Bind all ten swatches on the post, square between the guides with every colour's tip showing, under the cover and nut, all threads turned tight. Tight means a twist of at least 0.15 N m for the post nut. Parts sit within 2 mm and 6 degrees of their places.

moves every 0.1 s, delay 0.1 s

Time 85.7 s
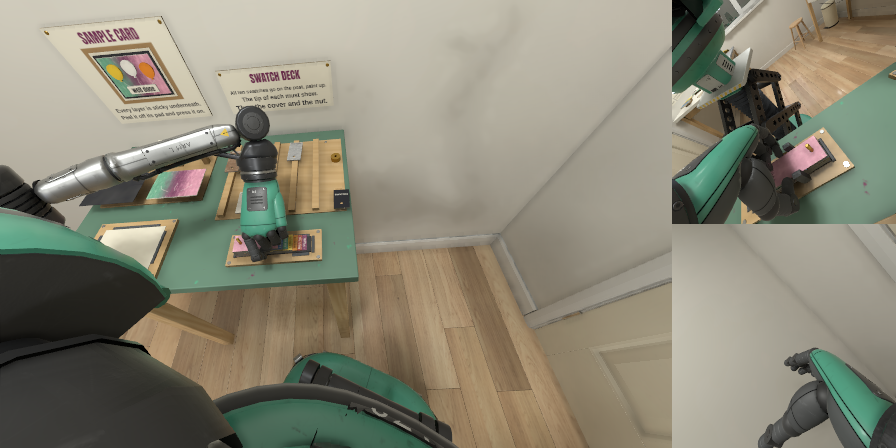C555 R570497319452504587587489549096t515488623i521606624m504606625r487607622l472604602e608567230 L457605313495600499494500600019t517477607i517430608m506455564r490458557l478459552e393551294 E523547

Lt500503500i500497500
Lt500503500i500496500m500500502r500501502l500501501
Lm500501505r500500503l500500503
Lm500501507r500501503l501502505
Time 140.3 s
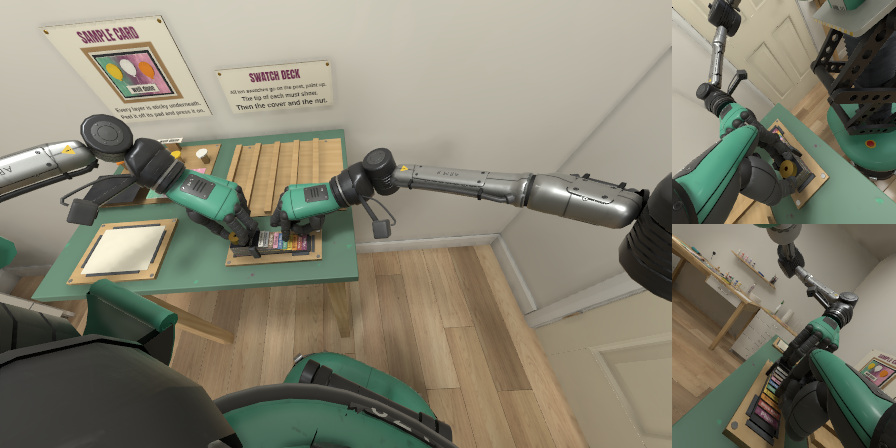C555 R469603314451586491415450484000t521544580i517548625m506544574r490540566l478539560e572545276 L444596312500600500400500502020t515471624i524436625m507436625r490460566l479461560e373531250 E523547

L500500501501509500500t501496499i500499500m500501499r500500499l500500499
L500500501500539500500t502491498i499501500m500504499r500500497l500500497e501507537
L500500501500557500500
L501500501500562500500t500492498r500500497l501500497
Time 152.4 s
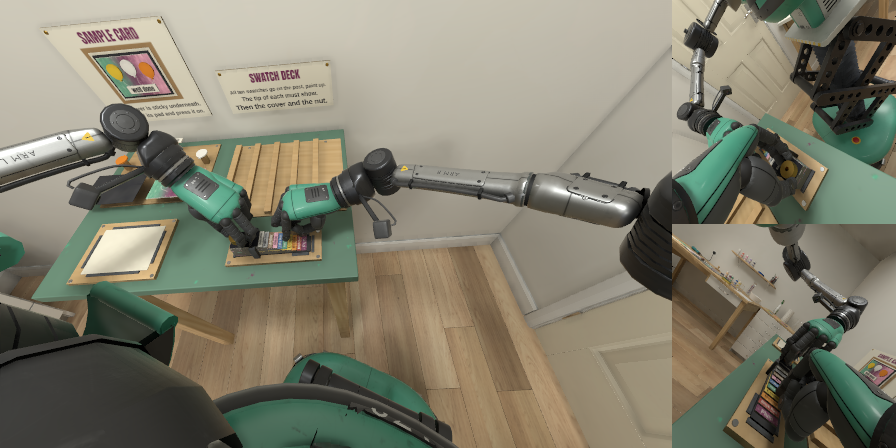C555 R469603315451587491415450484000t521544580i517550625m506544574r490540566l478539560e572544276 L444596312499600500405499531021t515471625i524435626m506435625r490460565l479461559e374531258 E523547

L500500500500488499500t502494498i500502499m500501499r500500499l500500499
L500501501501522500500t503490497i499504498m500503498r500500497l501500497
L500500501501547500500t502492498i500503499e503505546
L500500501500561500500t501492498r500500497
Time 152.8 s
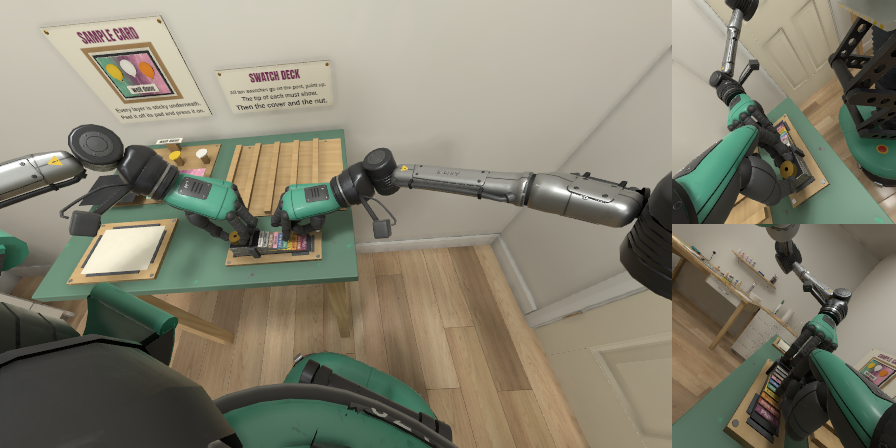C555 R469603315451587491415450484000t521544580i517550625m506544574r490540566l478539560e572544276 L444596312500600500400500508019t515470624i524437625m506436625r490460565l479461558e373530251 E523547

L501500501500564500500t499491497i500503499r500500497l501500497
L501500500500564501500t499490497i499504499m500503499
L501499500500564501500r500500497
L500499500500564501500r500499497l500500498
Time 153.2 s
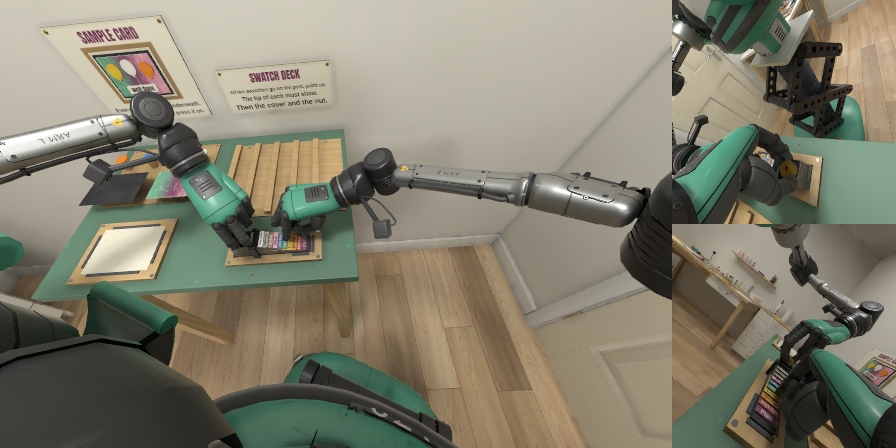C555 R469603315451587491415450484000t521544580i517550625m506544574r490540566l478539560e572544275 L444596312500600500440500580018t516470624i524437625m506436624r490460561l480461555e378531275 E523547

L500499500500564501500
Ri498509502 L501499500500564501500r500499498l500499498e522498536
L501499500500564501500t498490498i499505499r500499498
L500499500500564501500
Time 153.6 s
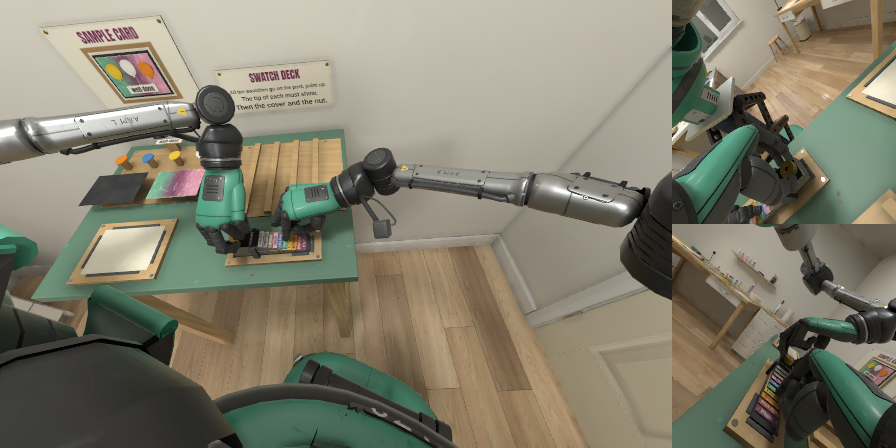C555 R469603315451587491415450484000t521544580i517550625m506544574r490540566l478539560e572544275 L444596312501600501534499594018t516469624i524437625m506436624r490459558l479461552e388531294 E523547

Ri498508501 L500499499500561501500t498493498i500504499
L500499499500543501500t500498499i500501500m500501500r500500501
L500499499500518501500t501501500i500499500m500499500
L499499500500483501500t501501500i500499500
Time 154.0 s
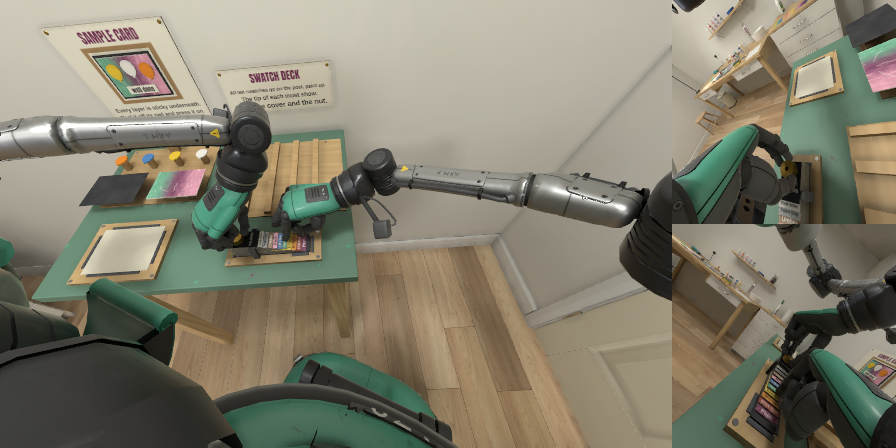C555 R469603315451587491415450484000t521544580i517550625m506544574r490540566l478539560e571544275 L444596312501600500585499553018t516470624i524436625m506436624r490459557l479460552e391532298 E523547

L499500501500455500500t500502500i500498500m500498500
L499500501500440499500
L499500500500436499500
L499500500500436499500r500501501l500501502
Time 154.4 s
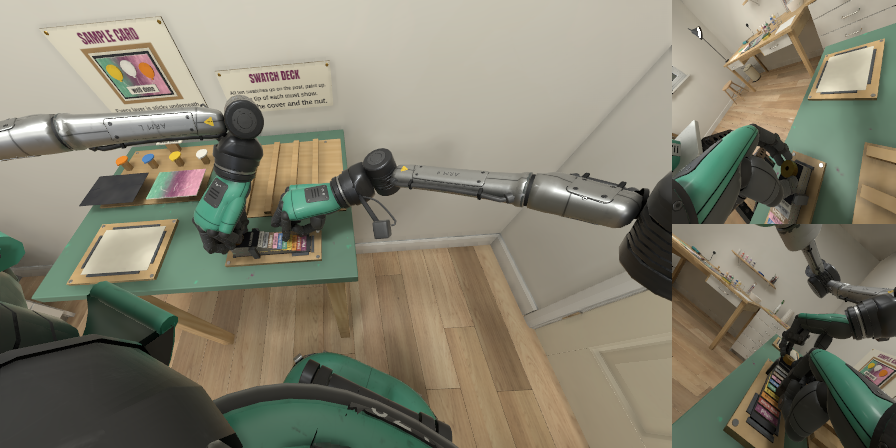C555 R469603315451587491415450484000t521544580i517550625m506544574r490540566l478539560e571544275 L444596312500600501541499591023t516472624i524434626m506434625r491459558l479460552e387532293 E523547

L499500500499436499500t499501500i500499500r500501504l500501503
L499500500500436499500l500501503
Re499501500 L498500500500436499500m500499500l500500503e477500449
L498500500501436499500r500500502
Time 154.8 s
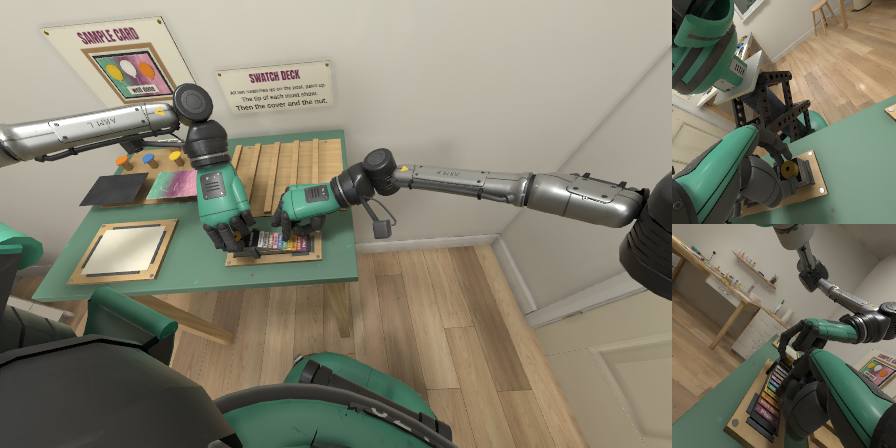C555 R469603315451587491415450484000t521544580i517550625m506544574r490540566l478539560e571544275 L444596312499600500465500594024t516473624i524433626m506434625r491460561l479461555e381531282 E523547

L500500500501436498500t499498500i500503500m500502501r499500504l500500504
L499500499500436499500t499496500i500505500m500504501e488499435
L500500499500440499500t500496500i500505500
L500500499501461499500t500498500i500501500m500500499r500500501
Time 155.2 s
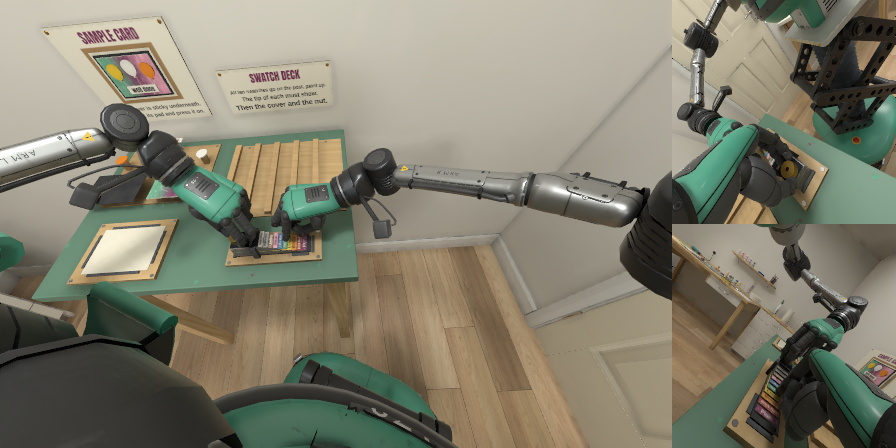C555 R469603315451587491415450484000t521544580i517550625m506544574r490540566l478539560e572544276 L444596313499600499405499531022t515472624i524435626m506435625r490460565l479461559e374531259 E523547

L500500500501488499500t502494498i499502499m500502498r500500499l500499499e500502485
L500500501501522500500t502490497i499503498m500504498r500500497l501500497
L500500501501547500500t502489497i499504498l501499497
L500500501500560500500i499505499m500504499r500500497
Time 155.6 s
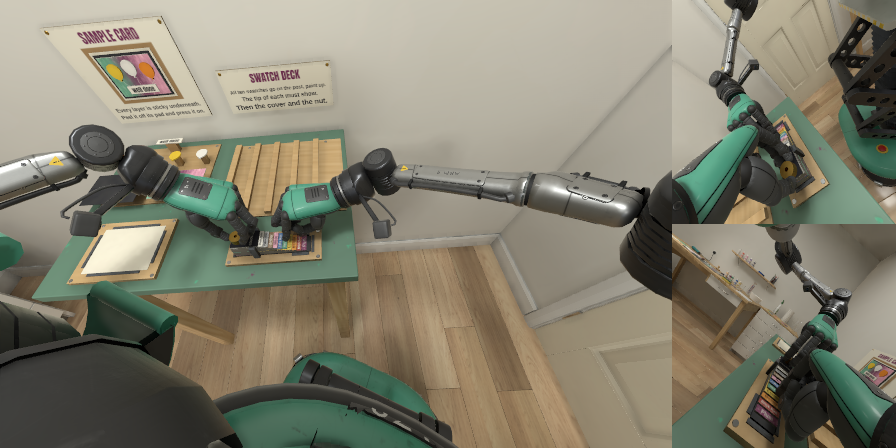C555 R469603315451587491415450484000t521544580i517550625m506544574r490540566l478539560e572544276 L444596312500600500400500508019t515470624i524437625m506436625r490460564l478461558e373531252 E523547

L500500501500564500500t499490498r500500497l501499498
L501500500500564500500l500500498
L501499500500564501500r500500497l500500498
L500500500500564501500t499490497l500500498
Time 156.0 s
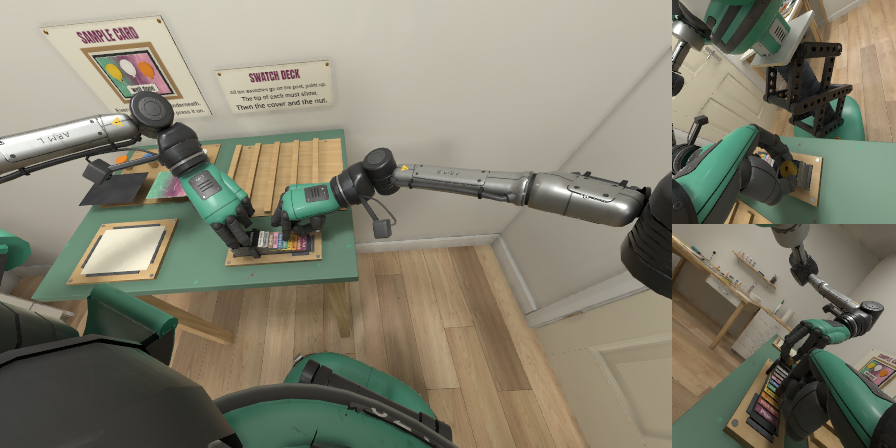C555 R469603315451587491415450484000t521544580i517550625m506544574r490540566l478539560e572544276 L444596312500600500449500586018t516470624i523437625m506437625r490460561l479460555e380531280 E523547

L500500501500564501500r500499497l500499498e524500544
L501499500500564501500
L500499500500564501500
L500500499500564501500t498491497r500499498l500499498
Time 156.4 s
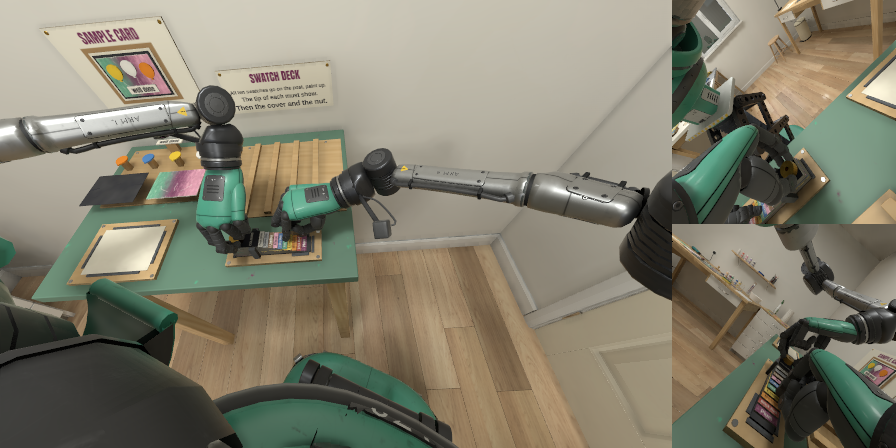C555 R469603315451587491415450484000t521544580i517550625m506544574r490540566l478539560e571544276 L444596313500600501523499597018t516469624i523437626m506436625r490459558l478460553e387531292 E523547

L500499500500560501500
Ri499508501 L500499500500540501500
L500499499r500498499
hold
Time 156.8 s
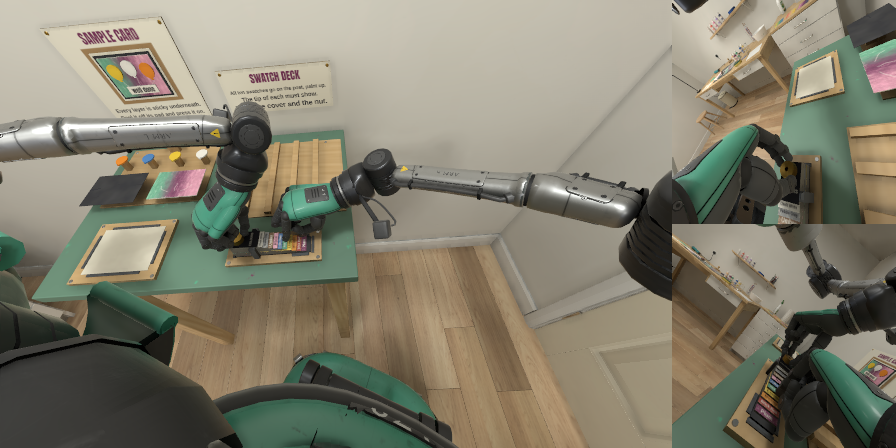C555 R469603315451587491415450484000t521544580i517550625m506544574r490540566l478539560e571544276 L444596312500600500584500554018t515470624i523437626m506436625r490458556l478459551e391532298 E523547

hold
hold
hold
hold
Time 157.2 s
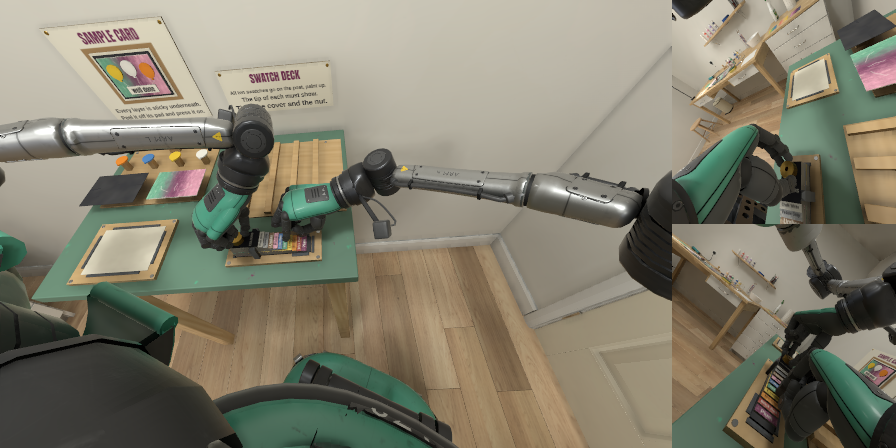C555 R469603315451587491415450484000t521544580i517550625m506544574r490540566l478539560e571544275 L444596312500600500585500552018t515470624i523437626m506436625r490457555l478459551e392532298 E523547

hold
hold
L500499500500503500500t499492498i500504499m500503499
L500499500500502500500t500497500i500502500m500501500
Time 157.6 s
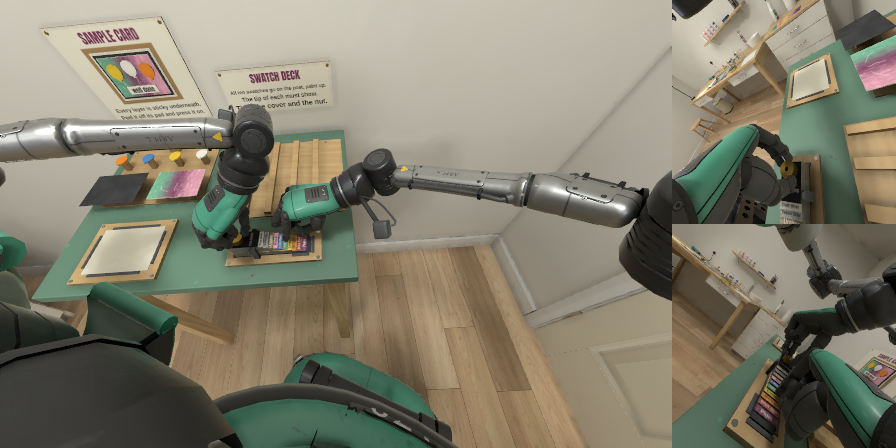C555 R469603315451587491415450484000t521544580i517550625m506544574r490540566l478539560e571544275 L444596312500600500585500552018t515470624i523437626m506436625r490457555l478459551e392532298 E523547

L500499500500480500500t500501500i500499500m500499500
L499499500500454499500t500501500m500499500e493497492
L499500500500440499500t500502500i499498500m500498500
Ri498508501 L499500500500437499500t500502500i500498500m500498500
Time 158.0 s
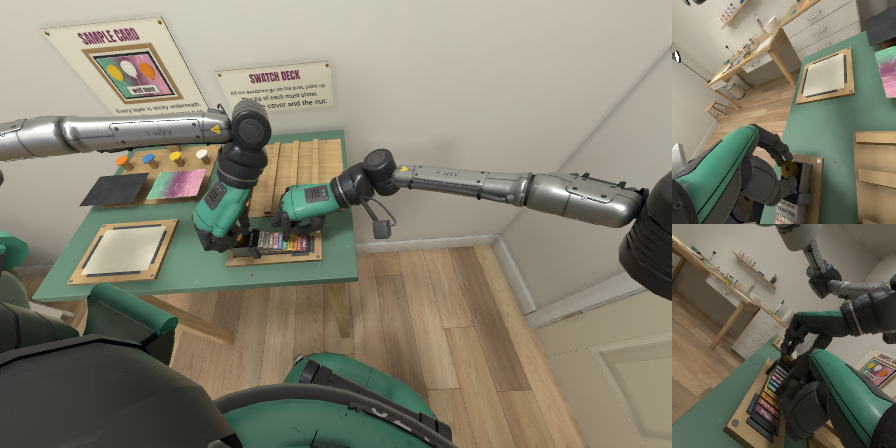C555 R469603315451587491415450484000t521544580i517550625m506544574r490540566l478539560e571544276 L444596312500600500560500580021t515472624i524435626m506435625r490457555l478459551e389531295 E523547

L499500500500436499500i500498500
L499500501500436499500
L499500500500436499500i500498500r500501502l500501501
L499500500500436499500i500499500m500499500r500504504l501502505
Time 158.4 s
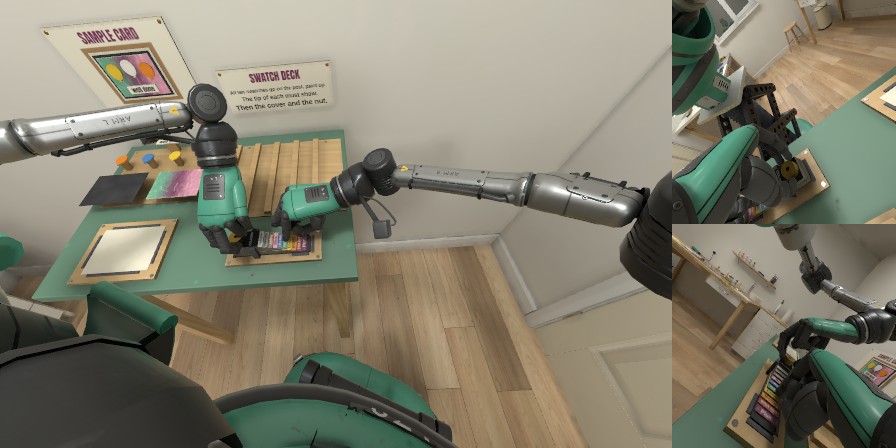C555 R469603315451587491415450484000t521544580i517550625m506544574r490540566l478539560e571544276 L444596312499600500486500599025t515473624i524433626m506433625r490457555l478459551e383532286 E523547

Re499501500 L499501500500436499500r500501505l500501504e479501443
L499500500500437499500t500497500i500504499m500503500r500502509l501501508
L500500499501436499500t500495500i500506499m500505500e488502434
L499500499501440499500i500505500
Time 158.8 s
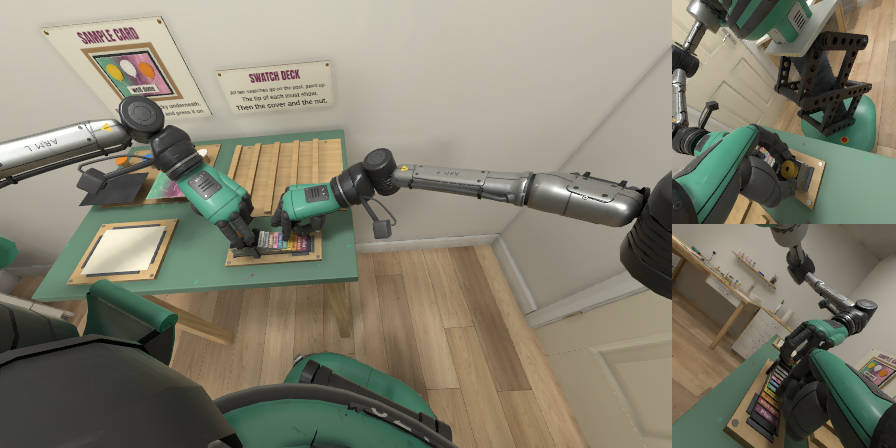C555 R469603315451587491415450484000t521544580i517550625m506544574r490540566l478539560e571544276 L444596313499600499414500551025t515473624i524433626m506433625r490459561l478460556e375531265 E523547

L500500499501461499500t501497499i500501500m500500499r500500501l500500501
L500500499501489499500t503493498i499501499m500501499r500499498l500500498
L500501500501522500500t503489497i499503498m500503498r500500497e501504520
L500501501500547500500t502490497r500500497l501500497
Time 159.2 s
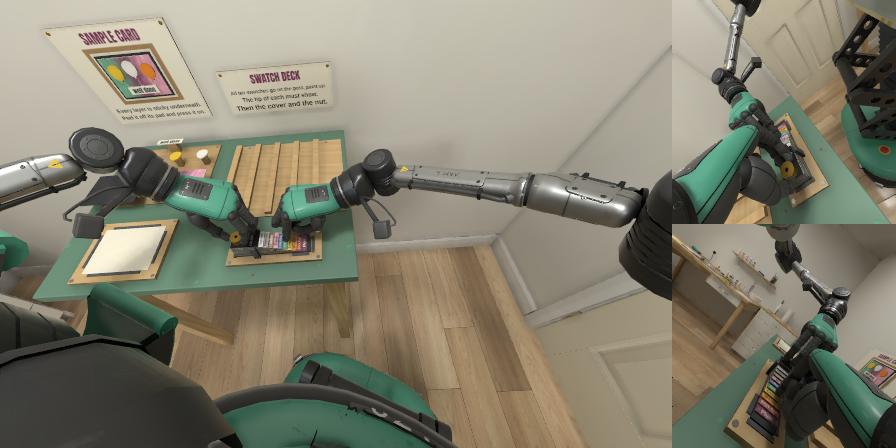C555 R469604315451587491415450484000t521544580i517550625m506544574r490540566l478539560e571544276 L444596313500600500400500498020t514471624i523437625m506436625r490460566l479461559e373530249 E523547

Ri498509502 L500500501500561501500t501489497i500505499m500504499r500500497
L500500501500564501500r500500497l501499497
L501500500500564500500t499490498r500500497
L500500500500564500500r500500497l500500498
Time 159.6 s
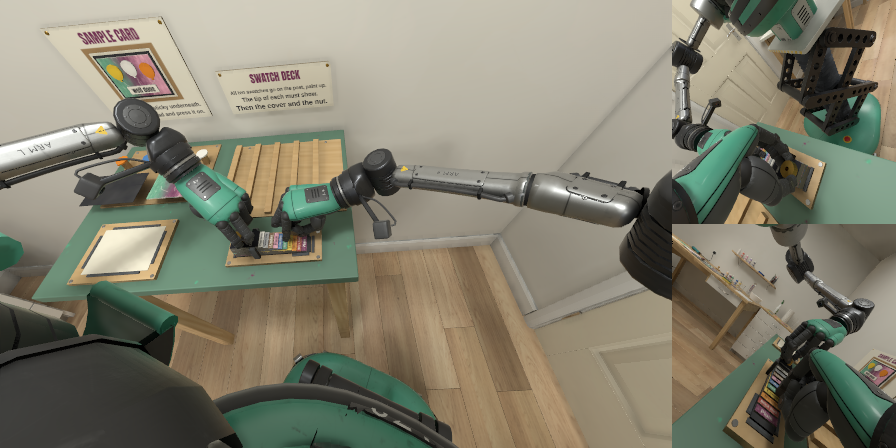C555 R469603315451587491415450484000t521544580i517550625m506544574r490540566l478539560e571544276 L444596313500600500432500573018t516470624i524437625m507436625r491460561l479460556e378531275 E523547

Ri498508501 L500499500500564501500r500500497l500500498
L500500500500564501500
L500500500500564501500r499499498l500499498e523501536
L500500500500564501500
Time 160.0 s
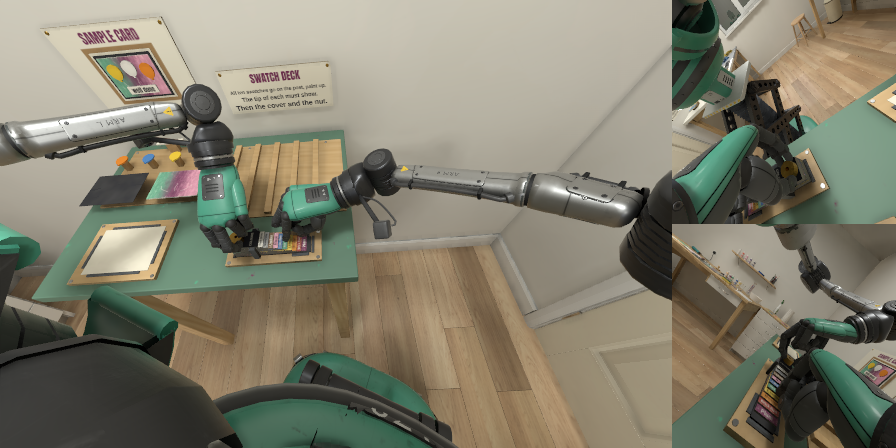C555 R469603315451587491415450484000t521544580i517550625m506544574r490540566l478539560e571544276 L444596312501600500502500600018t515470624i524437625m507437625r491460558l479460553e384532288 E523547

L500499500500564501500
L500499500500561501500t500493498i499503499m500503499r500499499e512499515
L500499500500543501500t500497500i500501500m500501500r501500500
L500499500500518501500t500501500i500499500m500499500
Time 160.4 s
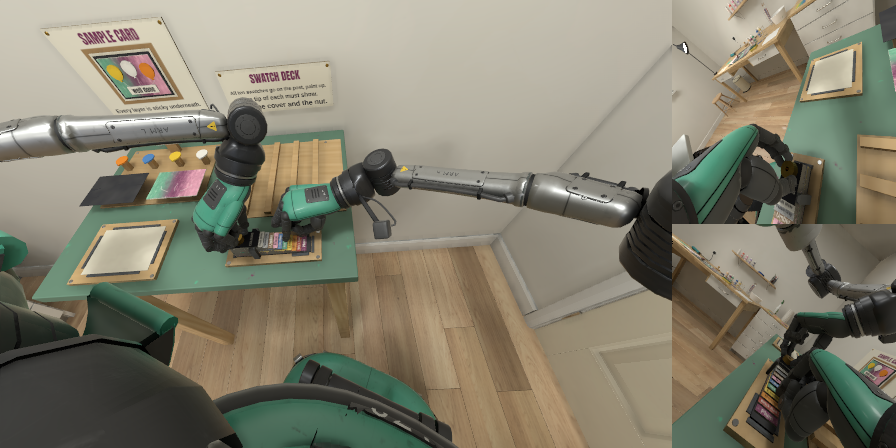C555 R469603315451587491415450484000t521544580i517550625m506544574r490540566l478539560e571544276 L444596312501600500577499564018t515470624i524437625m507436625r490459557l478459552e391532297 E523547

L499500500500483500500t500501500i500499500m500499500r500501501
L499500500500455500500t500502500i500498500m500498500
Ri498507501 L499500501500439500500t500502500i500498500m500498500
L499500501500436500500t500502500
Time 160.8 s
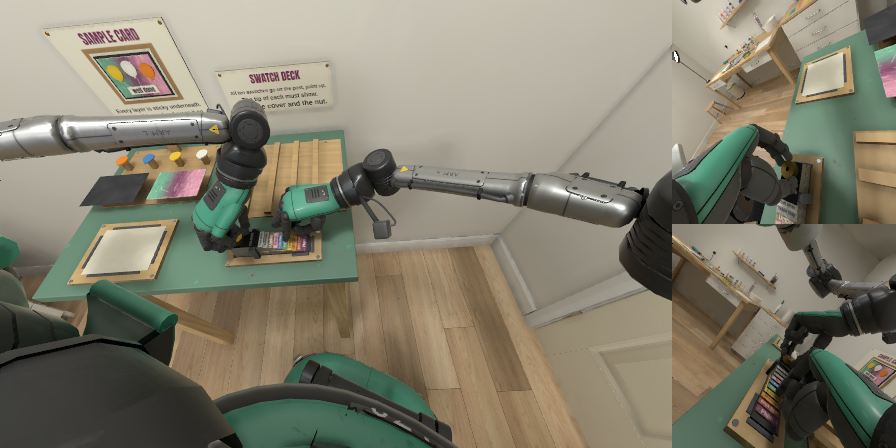C555 R469603315451587491415450484000t521544580i517550625m506544574r490540566l478539560e571544276 L444596312500600500569500573022t515472625i524435625m507435625r490460558l479459552e390532297 E523547

L499500500500436499500r500500501l500501501
L499500500500436499500r500500502
L499500500500436499500m500499500r500499505l500501505
Re499503500 L499500500500436499500i500499500e477501449
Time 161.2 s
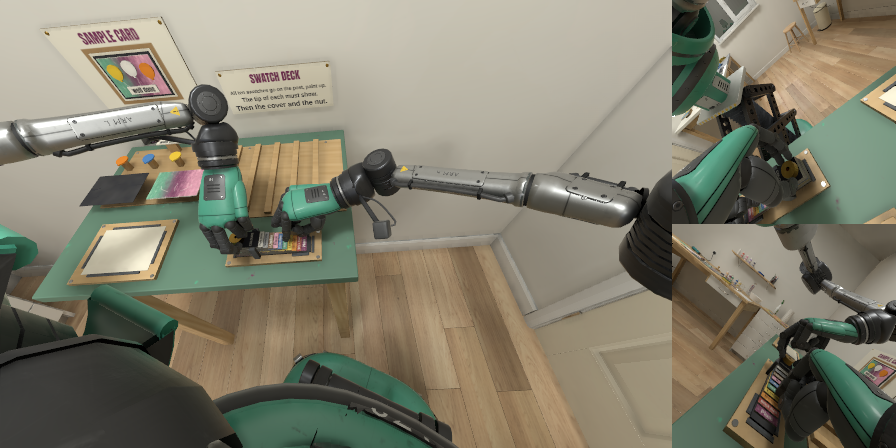C555 R469603315451587491415450484000t521544580i517550625m506544574r490540566l478539560e571544276 L444596312499600500487500599025t515474625i524433625m507433625r490460559l478460553e383532286 E523547

L499500500501436499500r500501503
L500500499501436498500t500496500i500503500m500503500r500500504l500500503
Ri498508501 L499501499500436499500t500495500i500505500m500505500e488500435
L499500499500440499500m500505500
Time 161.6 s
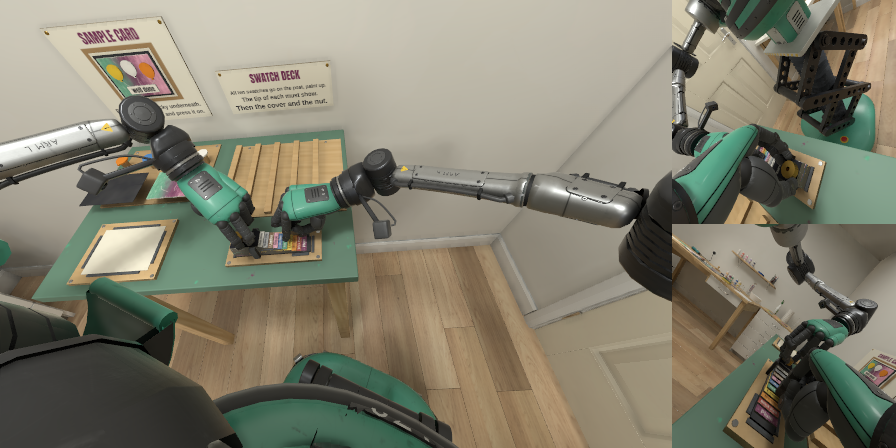C555 R469603315451587491415450484000t521544580i517549625m506544574r490540566l478539560e572545276 L444596313499600500414499551025t515473625i524433625m507433625r490460564l478460558e375532265 E523547

L500500500501461499500t500497499i499500500m500500499
L500500500501488499500t501493498i499501499m499501499r500500498l501500499
L500500500501521500500t502488497i499503499m499504498r500500497l501500497
L500500501500547500500e503505547
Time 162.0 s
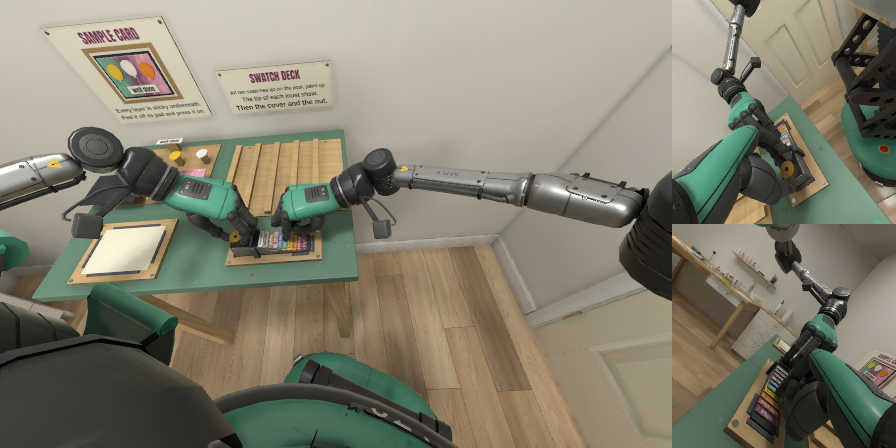C555 R469603315451587491415450484000t521544580i517549625m506544574r490540566l478539560e572545276 L444596313500600500400500501020t514471624i523436625m506435625r490459565l479461559e373531252 E523547

L501500501500560500500t502488497i500505499m500505499r500500497
Ri498509502 L501500501500564500500t500489497r500500497l500500498
L501500500500564501500t498489497i499505499l500500498
L501499500500564501500r499500497l500499498
